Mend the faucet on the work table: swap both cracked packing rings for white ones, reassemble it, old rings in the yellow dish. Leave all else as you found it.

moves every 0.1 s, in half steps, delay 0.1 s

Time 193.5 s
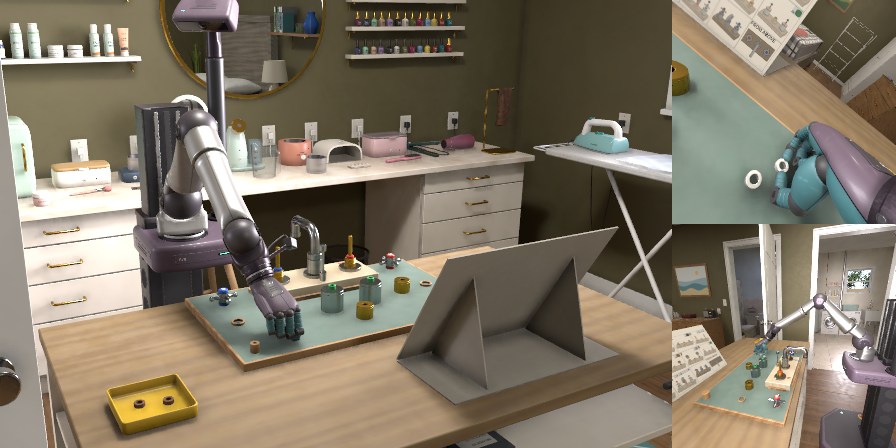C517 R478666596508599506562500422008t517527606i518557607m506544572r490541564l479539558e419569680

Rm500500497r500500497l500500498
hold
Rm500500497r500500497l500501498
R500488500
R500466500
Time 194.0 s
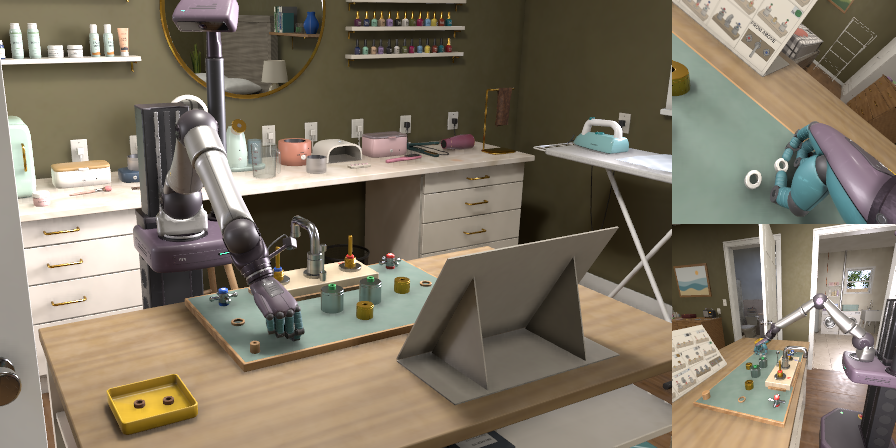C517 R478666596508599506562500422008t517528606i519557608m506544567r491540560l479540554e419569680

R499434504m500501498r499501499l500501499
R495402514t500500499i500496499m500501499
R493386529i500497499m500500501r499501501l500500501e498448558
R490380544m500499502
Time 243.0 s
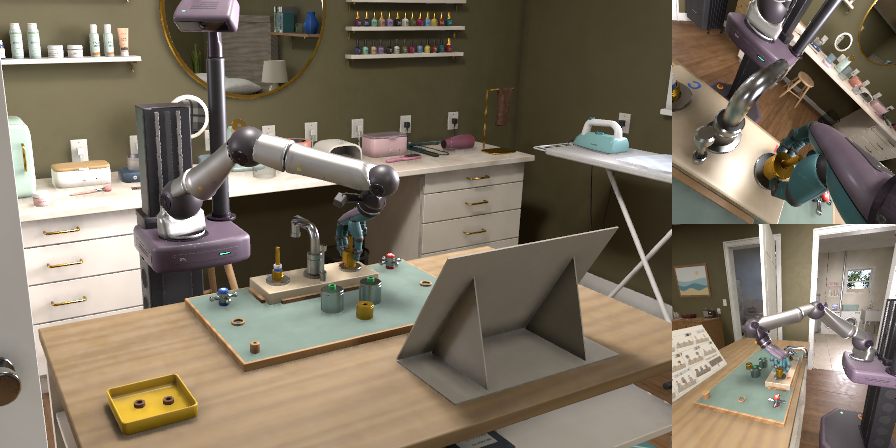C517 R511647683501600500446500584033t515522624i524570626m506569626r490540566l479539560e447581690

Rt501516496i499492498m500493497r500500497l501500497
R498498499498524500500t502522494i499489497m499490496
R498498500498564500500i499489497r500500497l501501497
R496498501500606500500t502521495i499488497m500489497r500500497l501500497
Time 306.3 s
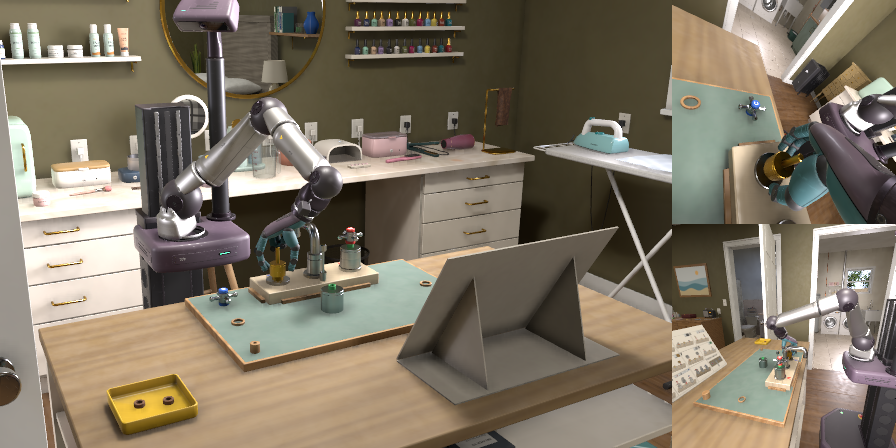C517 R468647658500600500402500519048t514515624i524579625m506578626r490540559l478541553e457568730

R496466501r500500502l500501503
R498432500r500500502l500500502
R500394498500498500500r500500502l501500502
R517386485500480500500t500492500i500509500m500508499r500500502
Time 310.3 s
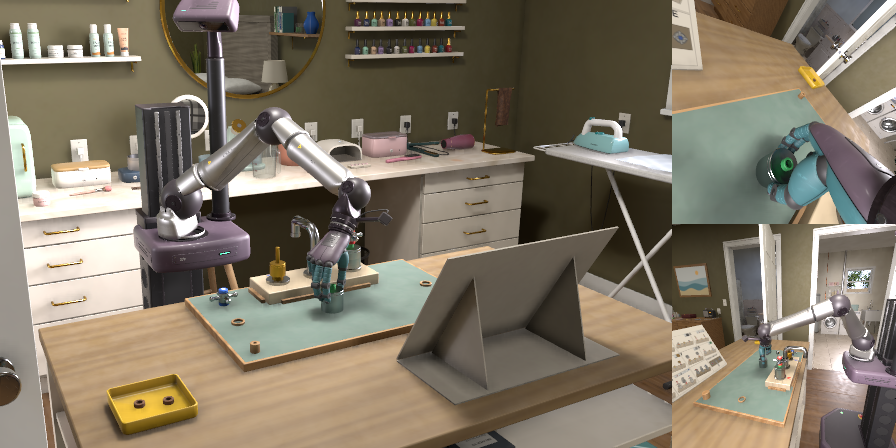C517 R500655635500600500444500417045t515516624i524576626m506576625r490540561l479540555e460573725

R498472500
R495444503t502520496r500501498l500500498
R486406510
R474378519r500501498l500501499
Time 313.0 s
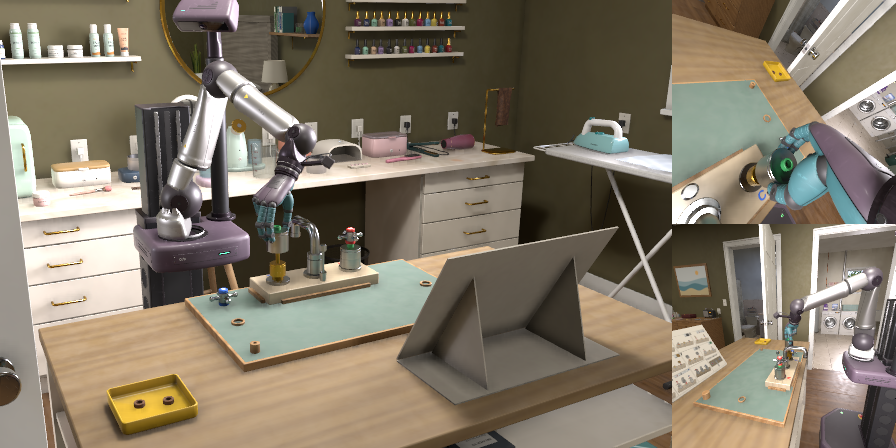C517 R467628658499600501444500417045t515516624i524576625m506576625r490542556l478542551e423545743

R496548501
R498534500
R496524501
R498518500
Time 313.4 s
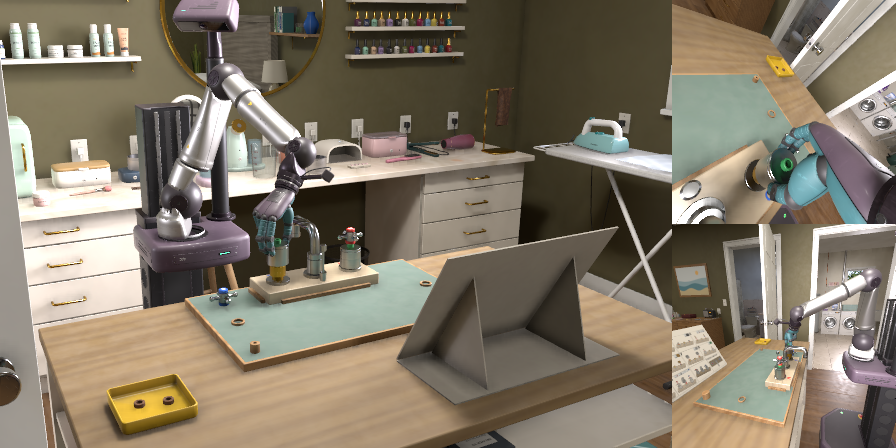C517 R467636658499600501444500417045t515516624i524576625m506576625r490542556l478542551e427547743

R498516500
R498518500
R496526501
R496536501
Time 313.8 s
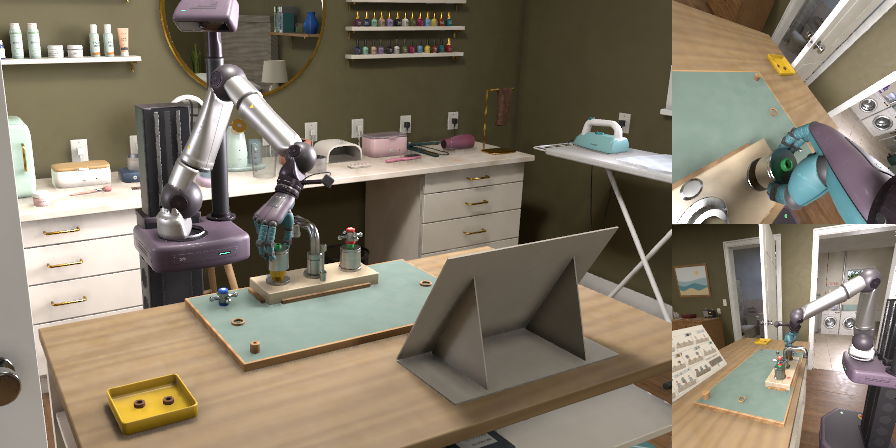C517 R467638658499600501444500417045t515516624i524576625m506576625r490542556l478542551e429547743

R496538501
R496534501
R498522500
hold
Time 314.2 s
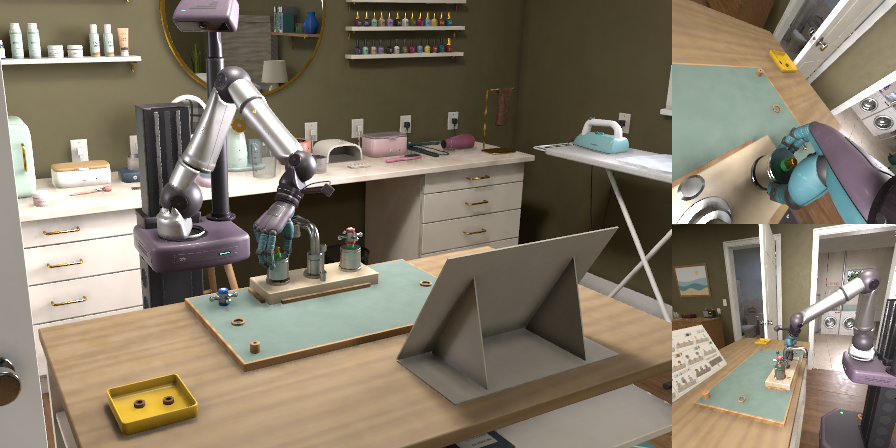C517 R467644658499600501444500417045t515516624i524576625m506576625r490542556l478542551e432549743

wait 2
Rt501515498i499492499m500494499r500501500
Rt500505500i500497500m500498500r500501500
Rt500499500i500501500m500501500r500499500
Rt500497500i500503500m500503500r500499500
Rt500495500i500505500m500505500
Rt500492500i500509500m500510500r500499504l500499504
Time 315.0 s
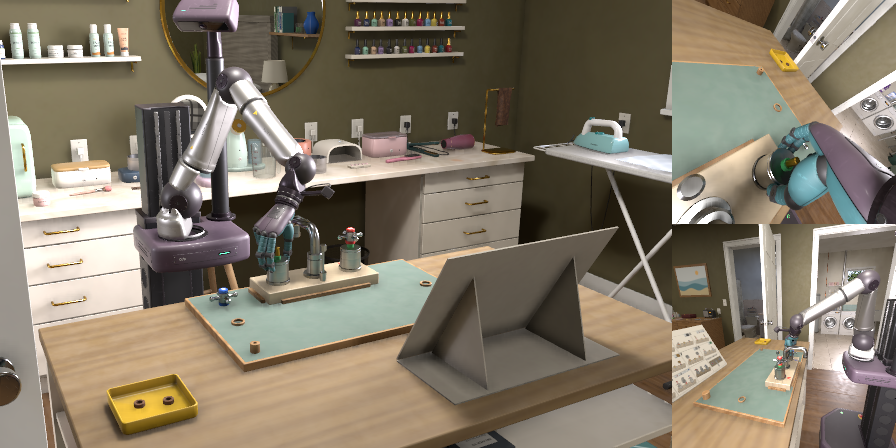C517 R467645658499600501444500417049t515514625i524578626m506577626r490542556l478542551e433549742

Rt500494500i500507500m500507500l500499503
Rt500497500i500503500r500499507l501498506
R496494501l500499503
R496474501t500501500r500500504l500500503
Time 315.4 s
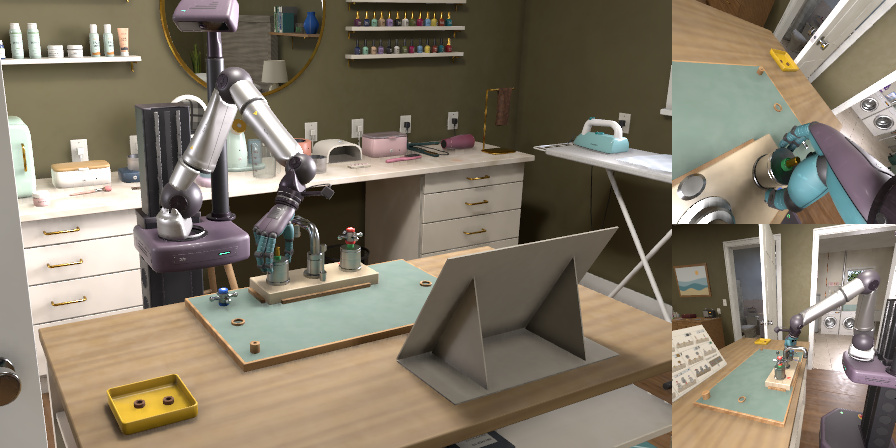C517 R467645658499600501444500417064t515507625i524586626m506586626r490541560l478540555e433549742

R496446501500498500500r500500502l500500502
R486408495500496500500r500500502
R469384483500490500500t500504500i500496500m500495500r500500502l501499502
R432400460500480498500
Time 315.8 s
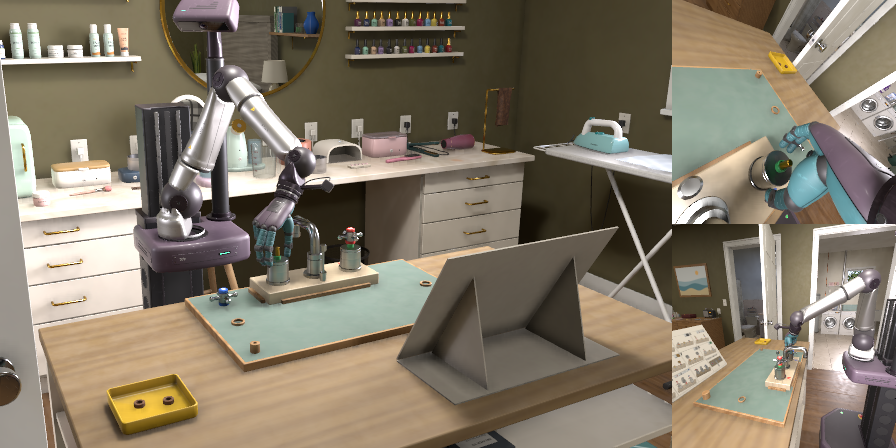C517 R467641658499600501445500417063t515508625i524585626m506586626r490540564l478540558e429547743

R393438436500468498500t500504500i500496500m500495500
R366484421500458498500t500504500i500495500m500495500
R357522415500456498500t500504500
R374566427498460499500t500504500
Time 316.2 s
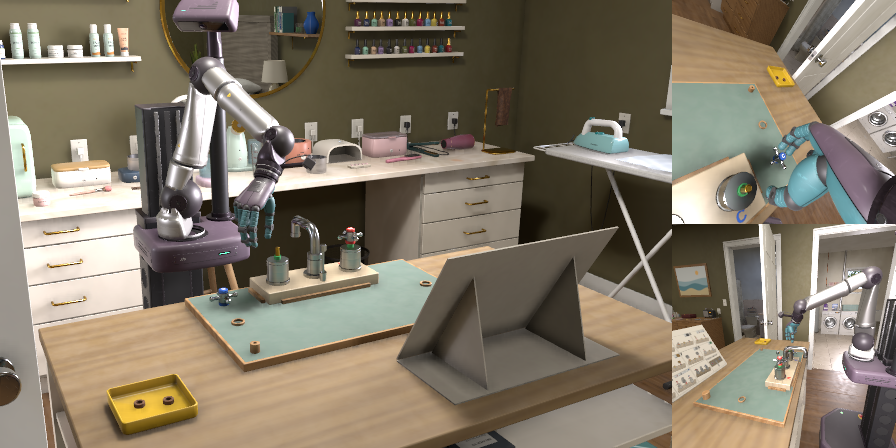C517 R455628650500600501457501410053t515512625i524580626m506580626r490540566l479539559e413542741

R401600445498470500500i499498499m500498499e527506477
R438614466498480500500t500509499i499495499m500495499r500500498l500500498
R465604482t500501500i499500500m500501500r500499500l501500500
R484572494i500501500m500502500l500500501
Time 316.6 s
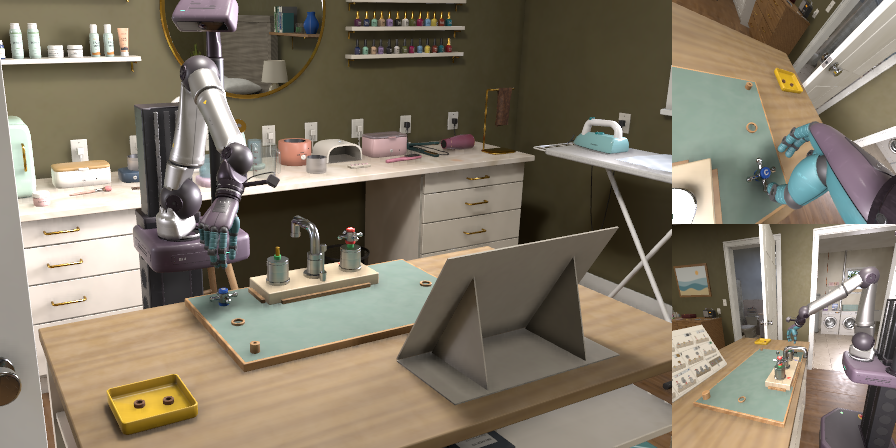C517 R440637641500600501473501404046t515516625i524577625m506577625r490540566l479539559e412542737

Rr500500501
Ri501501500
Rt500499500
hold
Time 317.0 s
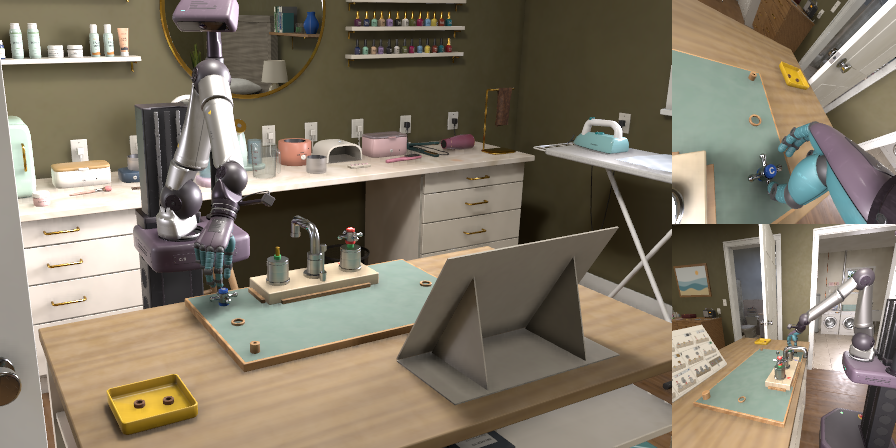C517 R437648640500600500476500403045t515517625i523577625m506578625r490540566l478539560e419544735

R498500500
hold
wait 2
R498524500
R498548500500502500500t500505500i500495500m500495500
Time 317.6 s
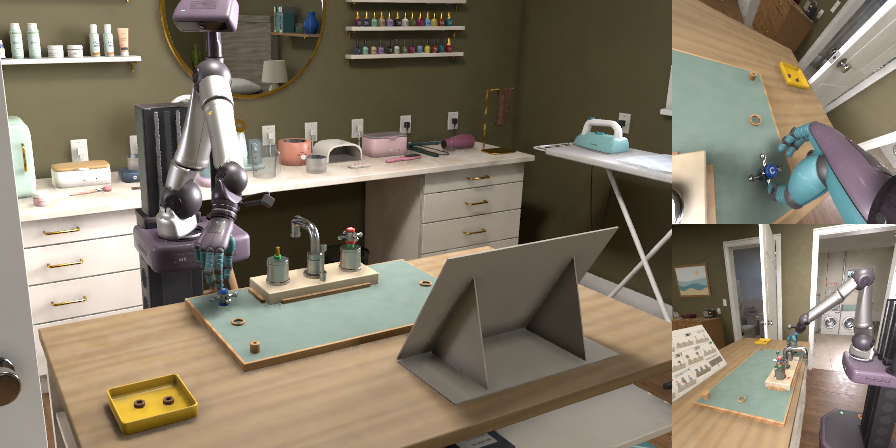C517 R437649640500600500476500403046t515517625i524577625m506578625r490540566l478539560e419544735

R498570500500504500500
R498576500t500505500i500495500
R498558500t500505500i500495500m500495500
Rt500505500i500495500
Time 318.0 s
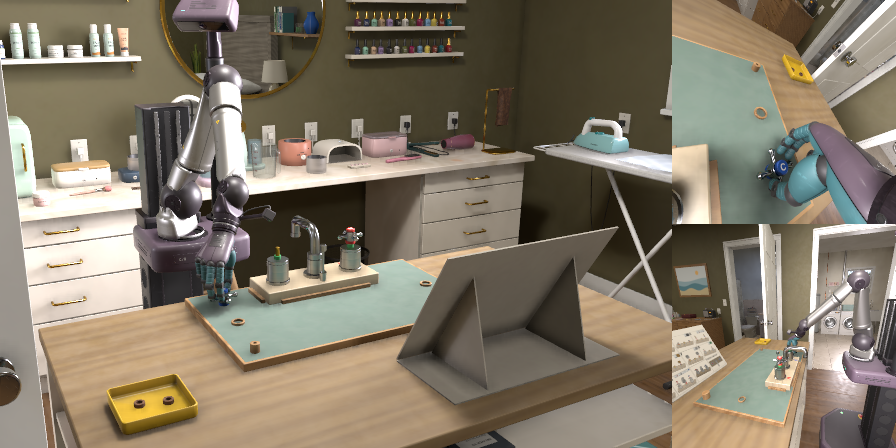C517 R437658640500600500474500403036t515521625i524572625m506573625r490540566l478539560e427547732

Rt500505500i500495500m500495500
Rt500505500i500495500m500495500
Rt500505500i500495500m500495500
Rt499500500i500495500m500495500
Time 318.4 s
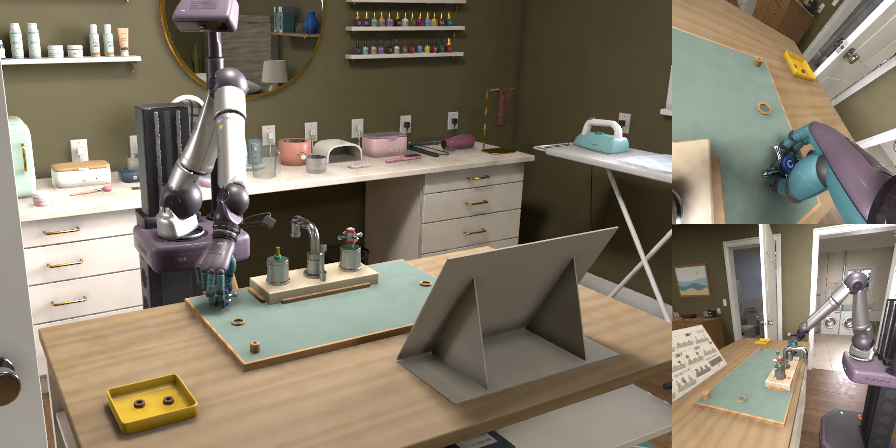C517 R437661640500600500474500403026t515526625i524566625m506567625r490540566l478539560e430549730

Ri500495500m500495500
Ri499500500m500495500
Ri500501500m500495500
Rm500495500
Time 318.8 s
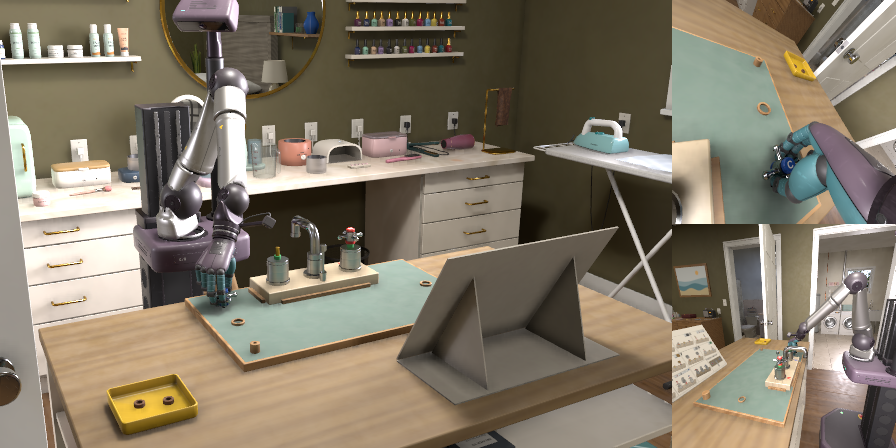C517 R437661640500600500474500403021t515526625i524562625m506561625r490540566l478539560e431549730

Rt500503500i500499500m500499500
Rt501509498i499496499m500498498r500500499l501500499
R499494502t501515496i499494498m499496497r500500497l501500497
R500472502t502517495i499493498m499493496
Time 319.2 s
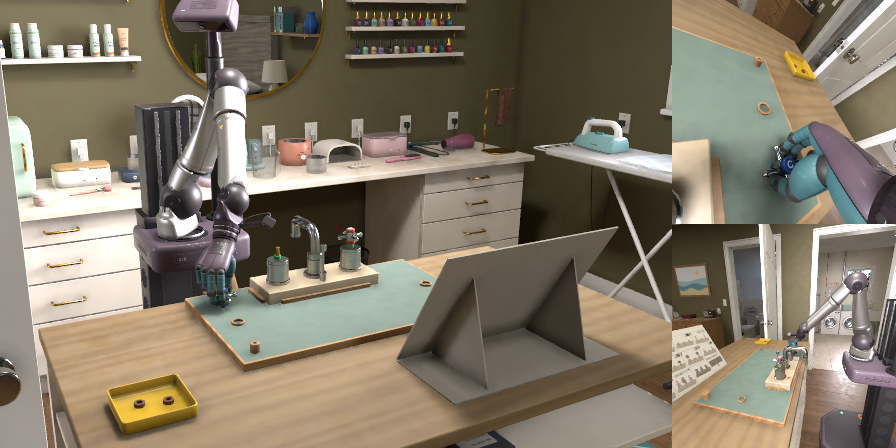C517 R437661640500600500474500403018t515528625i523562625m507560625r490540566l479539559e431549730

R503442503m499492497r500500497l501500497
R513400509t501512497i499495499m500493498r500500497l501500497
R528368520m500494498
R557356537500502500500i499494498r500500497l500500498
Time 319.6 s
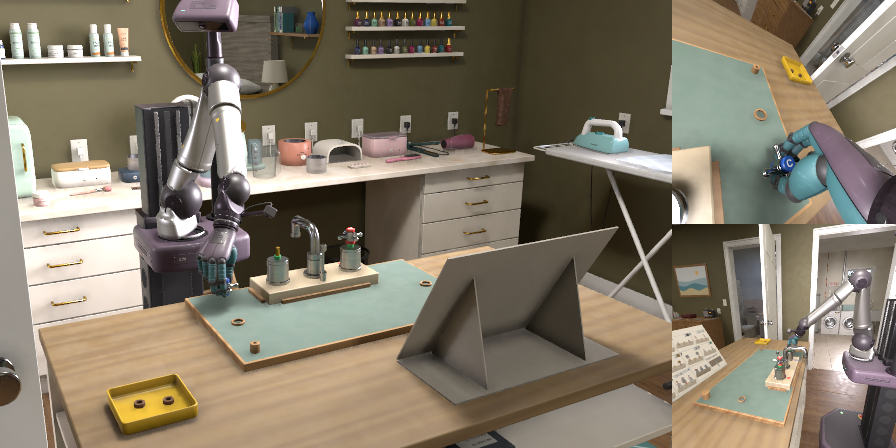C517 R438653640500600500474500403017t515529624i523561625m506559625r490540562l479539555e426546733

R584366555t501514496i499493498m500493497r500500497l500500498
R611394571t501516495i499492497m500492496l500500498
R627426579500502500500t501517495r500501498l500501498
R621456577r500501498
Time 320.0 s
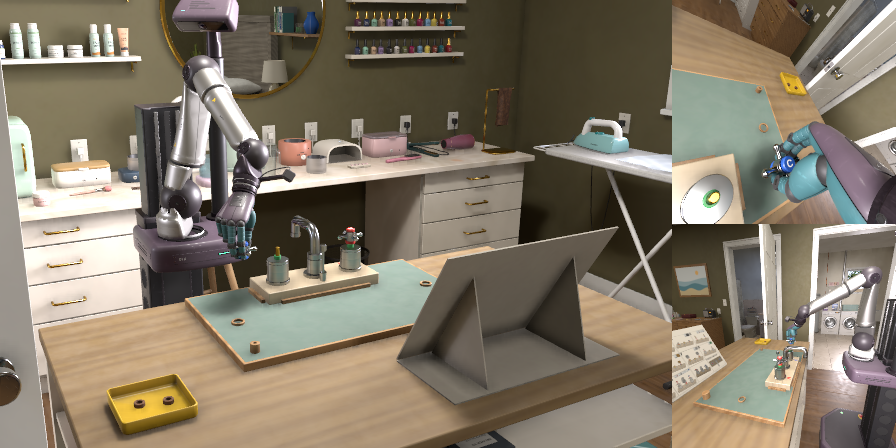C517 R451633648500600500473500404016t515529624i523561625m507559625r490540559l479539553e412542741

R603478565500502500500i499493498l500501499
R567490543
R535496524r499501499l500501499
hold
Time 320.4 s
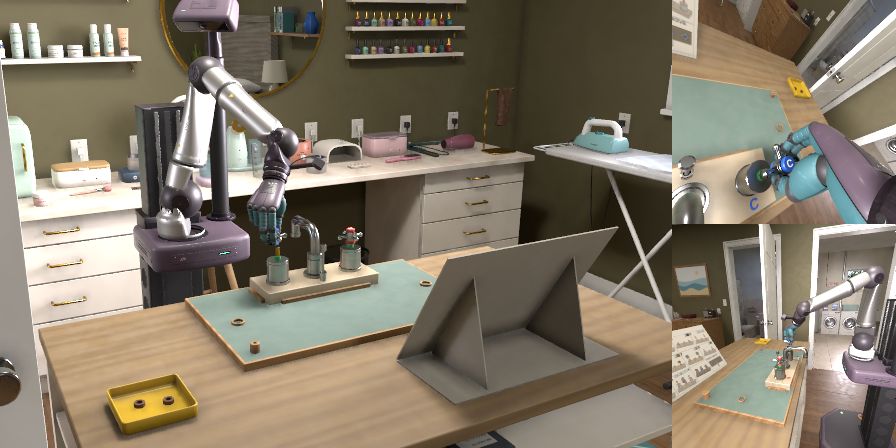C517 R466630657500600500472500404016t515529624i523561625m507559625r490541557l479540552e414542743

hold
Rr500502499l500501500
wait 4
R496500501504502493500
R496504501507506488500
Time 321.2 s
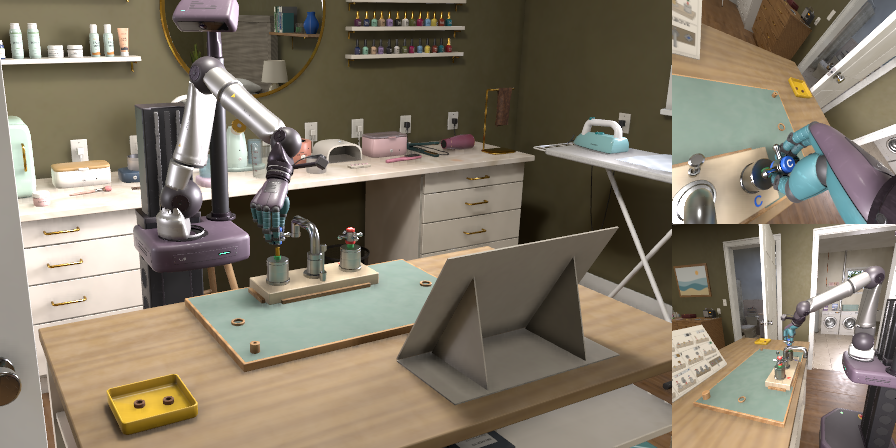C517 R467630658500600500472500404016t515529624i523561625m507559625r490543556l478542551e415543744

R496508501
R496510501504504491500
R498512500
R496516501
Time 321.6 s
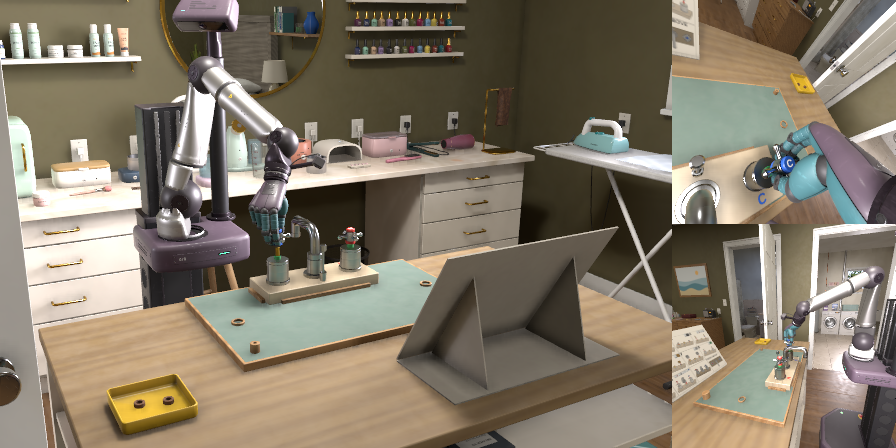C517 R467631658505600503470504405016t515529624i523561625m507559625r490543556l478542551e414542743

R496520501
R498524500
R498526500
R498526500
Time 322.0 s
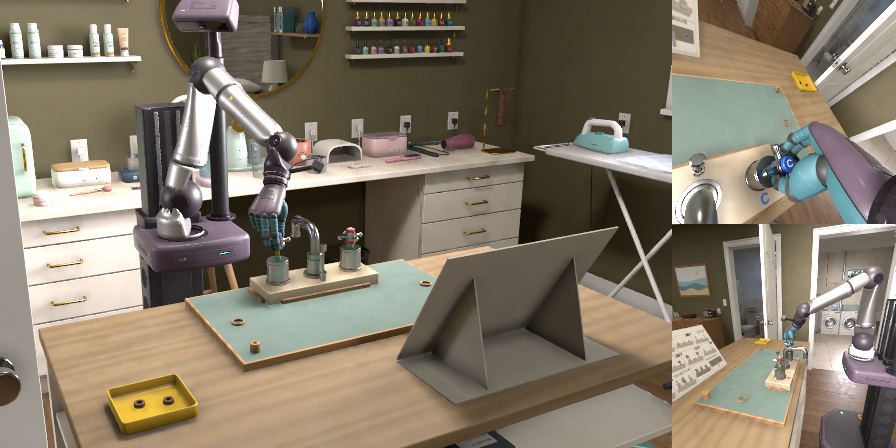C517 R467634658506600503470505405016t515529624i523561625m507559625r490543556l478542551e415543743

R496520501
hold
hold
hold
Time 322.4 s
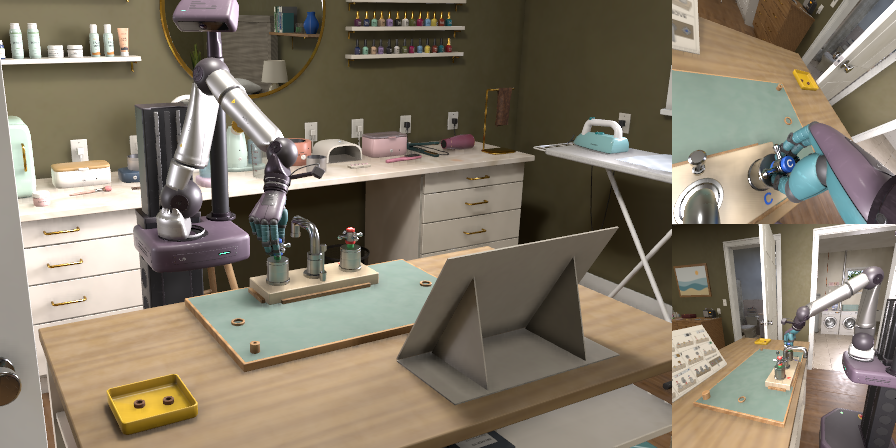C517 R467637658506600503470505405016t515529624i523561625m507559625r490543556l478542551e417543743

hold
Rt500509498i500497499m499496499
Rt501500500i500500501m500499500
Rt500498500i500502500m500502500
Rt500496500i500504500m501504500
Rt500490500i500512500m500513500r500499502l500499501
Rt500490500i500513500m500514500r500497503l501498505
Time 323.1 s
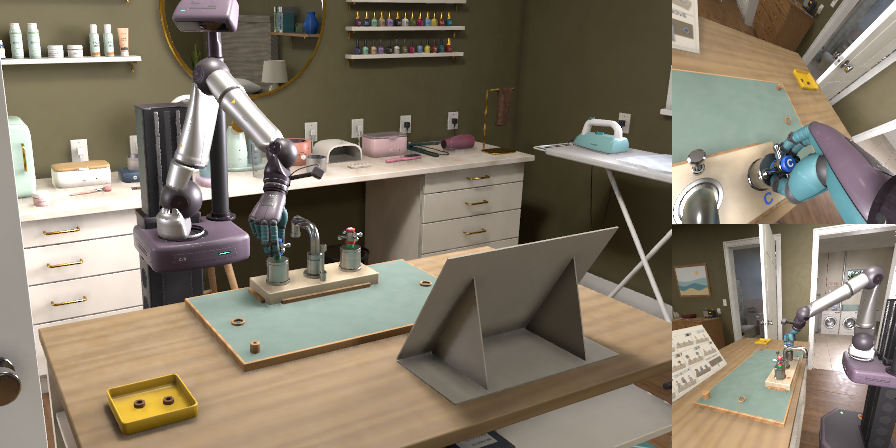C517 R467637658506600503470505405023t515526624i524564625m507562625r490543556l478542551e417543743

Rt500495500i500508500m499510500r500498506l500499503
Rm500503500r500499504l501499505
Rt500502500l501499504
Rr500500502
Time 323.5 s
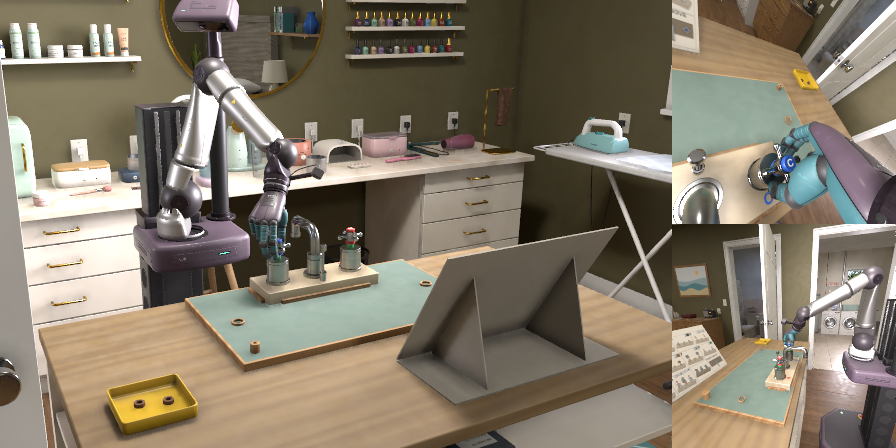C517 R467637658506600503470505405041t515519624i524574625m507574625r490540561l478540556e418543743

R498490500t500501500r500500502l500499502
R498476500r500500502l500500502
R498456500t500505500i500495500m500496500r500500503
R498438499
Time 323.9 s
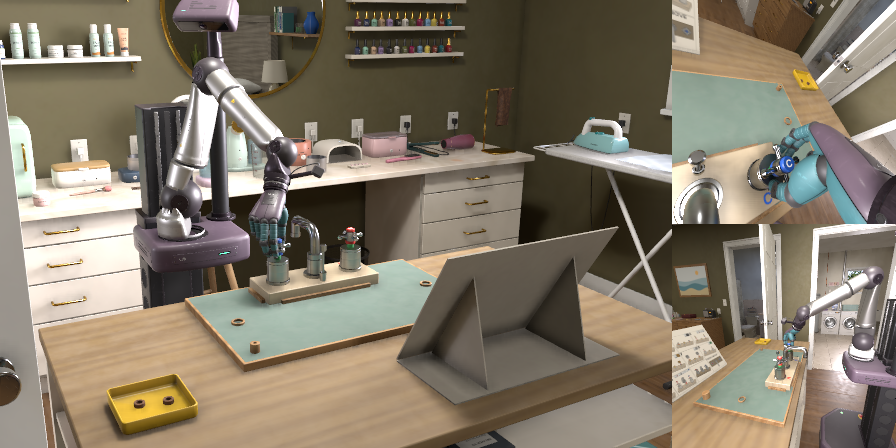C517 R467636658506600503470505405039t515520624i524574625m507574625r490540564l478539559e417543743

R498436500499500504500t500505500i500495500m500496500
R500448502494500510500t500504500i500495500m500496500
R501466504493500512500t500504500i500495500m500496500
Rt500504500i500495500m500496500
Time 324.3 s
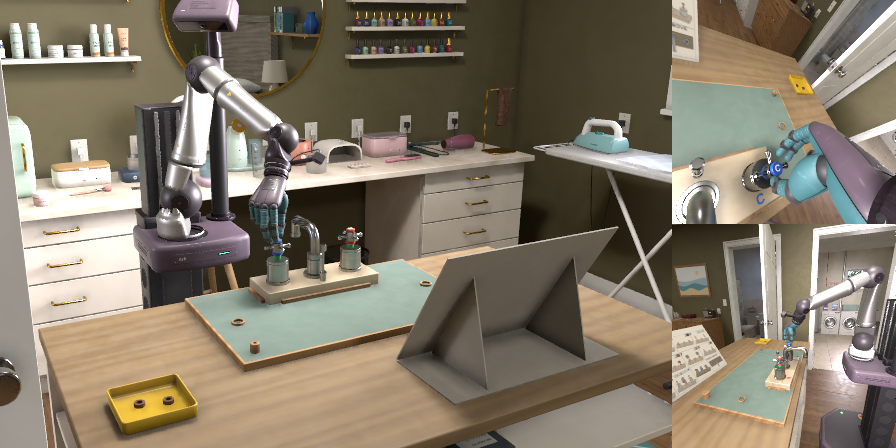C517 R467627658504600502470503405027t515526624i524567625m507568625r490540566l478539560e413542743

Rt500505500i500495500m500496500
Rt500505500i500495500m500496500
Rt500504500i500495500m500496500
Rt500505500i500494500m500496500
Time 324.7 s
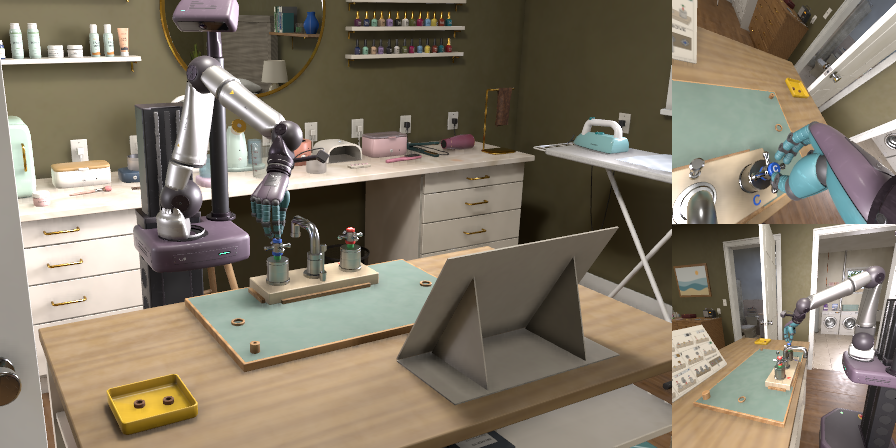C517 R467626658501600500470500405016t515531625i524561626m507563625r490540566l478539560e413542743

Rt500505500i500494500m500496500
Rt499505500i500494500m500495500
Rt499505500i500494500m500495501
Rt500505500m500495501
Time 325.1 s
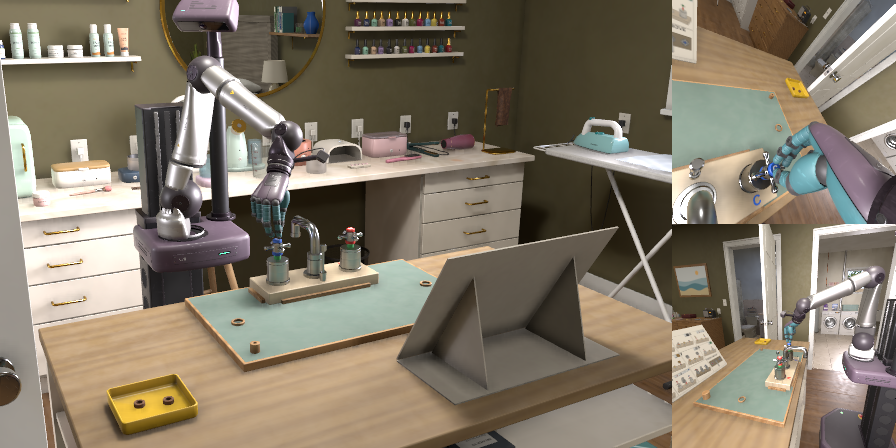C517 R467626658500600500470500405004t515537625i524554626m507558625r490540566l478539560e413542743

R498500500t500505500m500495500
R498504500t500502499i499498499m499498499
R498508500t501508497i499496498m499496498r500500499l500500499
R496512501t501513495i498493497m499494497r500500497l501500497
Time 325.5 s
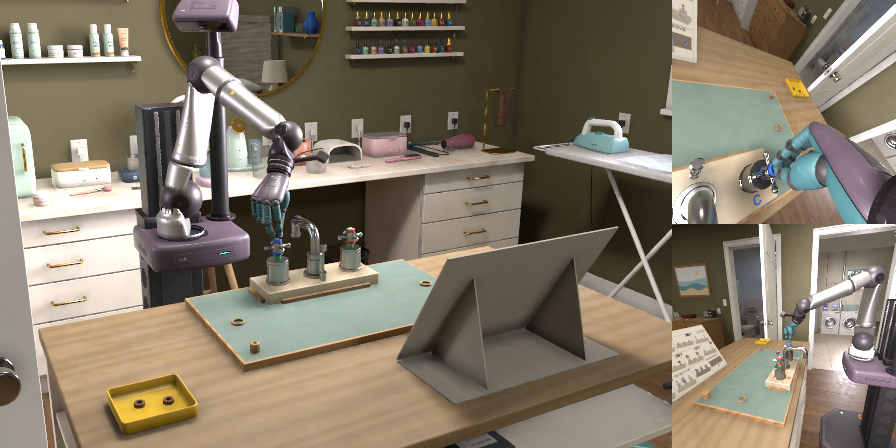C517 R467626658500600500470500405000t515541624i524551626m506553625r490540566l478539560e413542743

R496510501
Rt501503500i499498500m500499500r500500497l501501497
Rt501505498i499497499m500498499r500500497l500500498
Rt502511496i498495498m500495498l500500498
